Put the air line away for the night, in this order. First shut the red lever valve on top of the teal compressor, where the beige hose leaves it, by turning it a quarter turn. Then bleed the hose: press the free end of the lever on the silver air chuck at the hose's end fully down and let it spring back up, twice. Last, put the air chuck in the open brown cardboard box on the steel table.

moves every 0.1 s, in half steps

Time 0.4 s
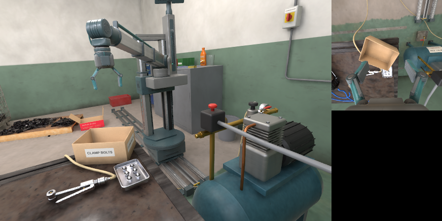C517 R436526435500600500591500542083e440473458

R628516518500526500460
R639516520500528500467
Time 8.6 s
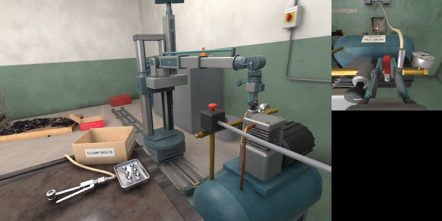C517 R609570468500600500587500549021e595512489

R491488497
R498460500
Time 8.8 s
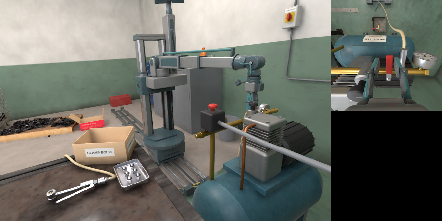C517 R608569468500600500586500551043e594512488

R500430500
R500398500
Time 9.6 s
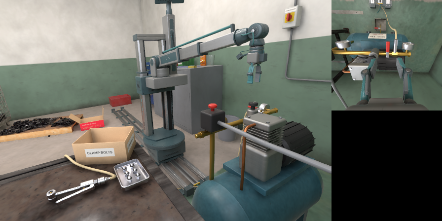C517 R608533468500600500585500552050e594481488

R500466500
hold
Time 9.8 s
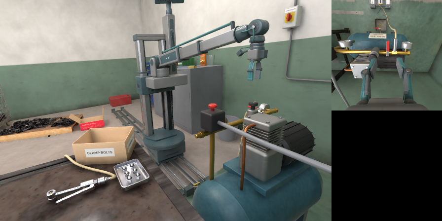C517 R608530468500600500585500552050e594477488

hold
hold
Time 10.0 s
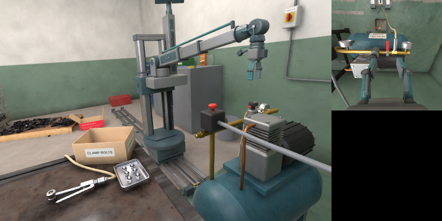C517 R608530468500600500585500552050e594477488

hold
B503500495
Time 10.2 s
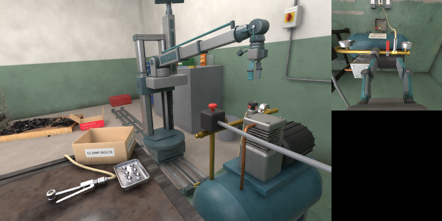C517 R608530468500600500585500552050e594477488

B508500487
B514500476
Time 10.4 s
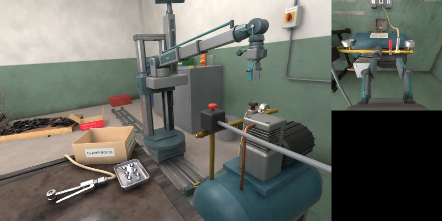C517 R604530463500600500587500550050e592477485

B520500467
B526501458
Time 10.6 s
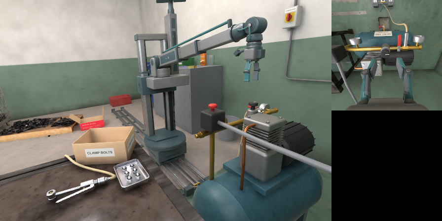C517 R596530453500600500589500545050e586477477

R502502500 B532503449
R502502500 B537504441
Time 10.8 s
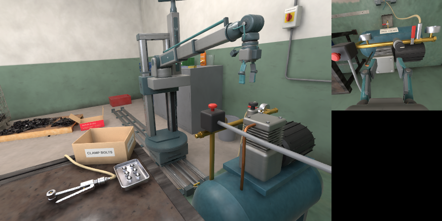C517 R584530439500600500592500538050e576477465

B542505435
B546508429
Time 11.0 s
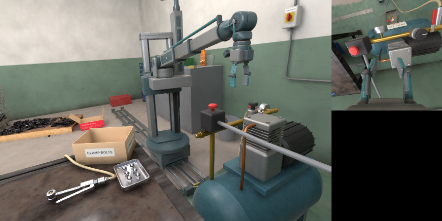C517 R567530422500600500596500529050e563477449

B549512424
B551515421
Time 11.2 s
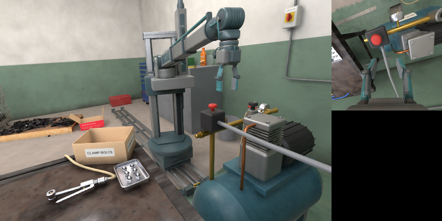C517 R547530405500600500598500518050e546477433

B552519418
B552523417
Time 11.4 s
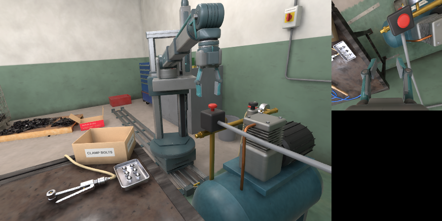C517 R525530391500600500600500505050e528477418

B551525417
B548527418
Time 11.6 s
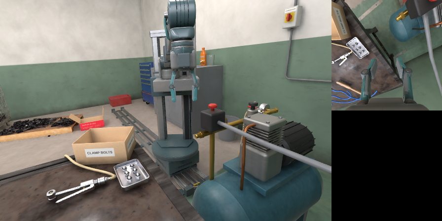C517 R503530379500600500600500493050e508477406

B544530420
B540531424
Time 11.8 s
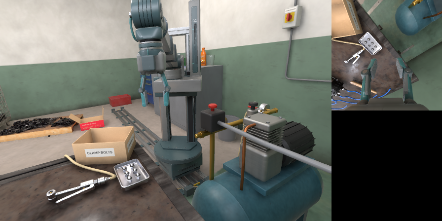C517 R482530372500600500598500482050e490477397

B536530429
B531529435
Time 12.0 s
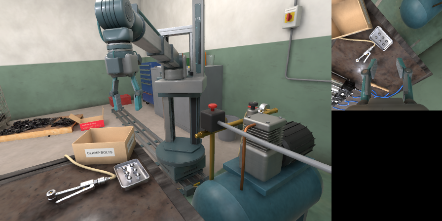C517 R463530367500600501596500472050e473477392

B526528441
B521525449
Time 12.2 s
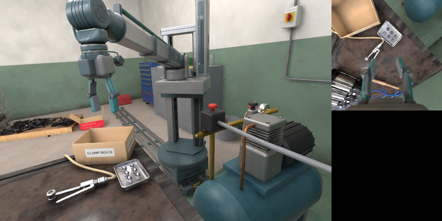C517 R452530366500600500594500465050e460477389

B516521457
B512516466
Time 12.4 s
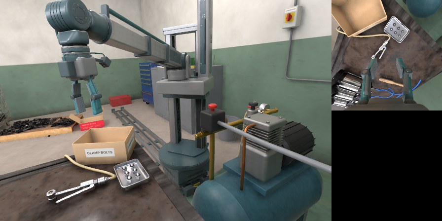C517 R441530366500600500591500459050e450477389

B509512476
B504506486
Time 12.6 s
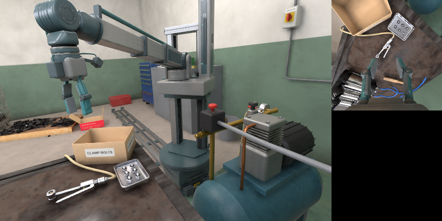C517 R434530366500600500590500456050e444477389

hold
hold
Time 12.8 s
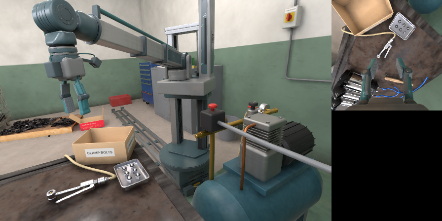C517 R432530367500600500589500455050e442477389

hold
hold
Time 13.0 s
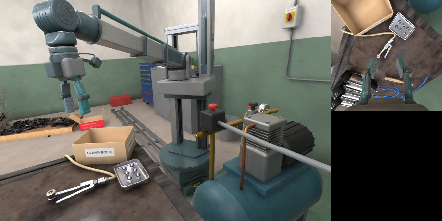C517 R433530367500600500589500455050e443477389

hold
R490518491500512500520
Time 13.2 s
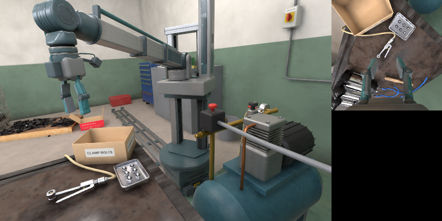C517 R433530367500600500589500455050e443477389

R481538483500524500500
R471556472500536500500
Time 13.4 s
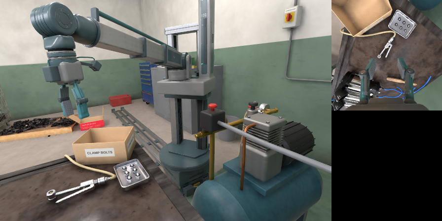C517 R431534365500600500585500448062e442479388

R469562469500542500500
R466568467500544500500
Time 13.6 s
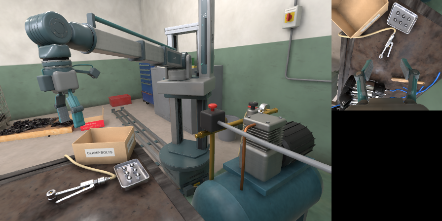C517 R428539363500600500578500438070e439483386

R466572467500546500500
R464576467498546500500
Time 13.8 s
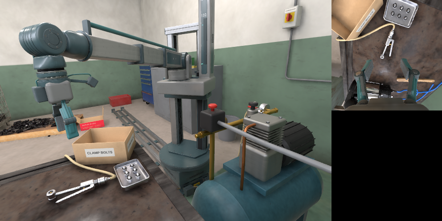C517 R425545360500600501569500428070e436489383

R466580467498546500500
R466588467500546500500
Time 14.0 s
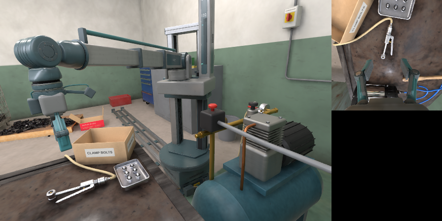C517 R422552357500600500559500419070e434494380

R468598467500544500500
R471602470500538500500
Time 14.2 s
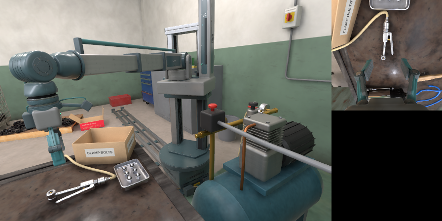C517 R420558355500600500551500414070e431501377

R476602478500530500500
R486588486500520500500
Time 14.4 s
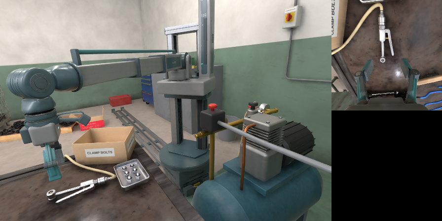C517 R418567353500600500542500409070e429509375

R493572493
R497546496
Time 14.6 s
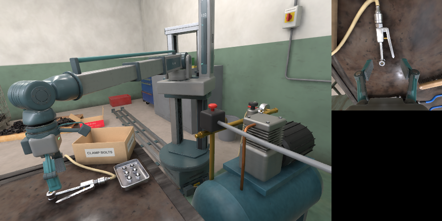C517 R417575352501600500538500407070e428515374

hold
hold
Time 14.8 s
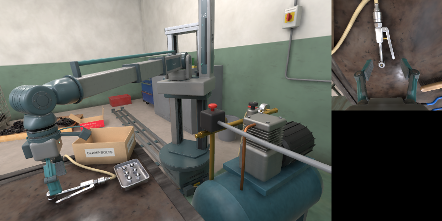C517 R417576352500600500538500407070e428518374

hold
hold
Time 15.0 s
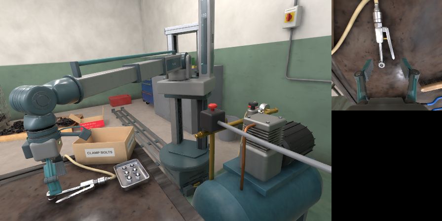C517 R417576352500600500538500407070e428518374

R500526498498500502500
R498552498
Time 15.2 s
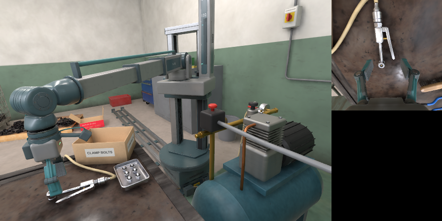C517 R417577352500600500538500407070e428518374

R500570498
R500564498
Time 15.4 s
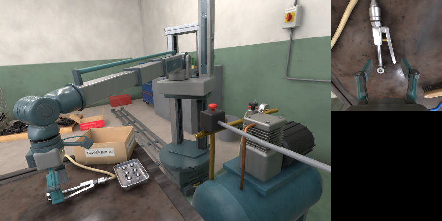C517 R417584351500600500538500407070e428524374

R500542498
hold
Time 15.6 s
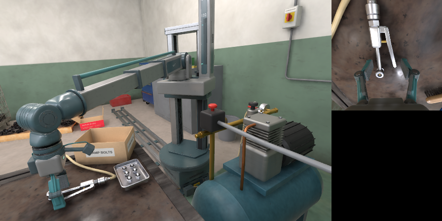C517 R417588351499600500538500407070e428528374

hold
R500500500500500500460
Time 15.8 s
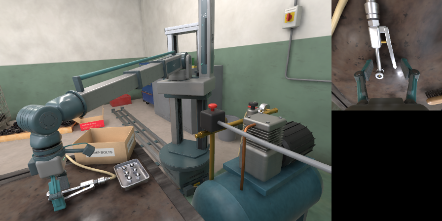C517 R417588351499600500538500407070e428529374

R500500500500500500460
R500500500500500500460
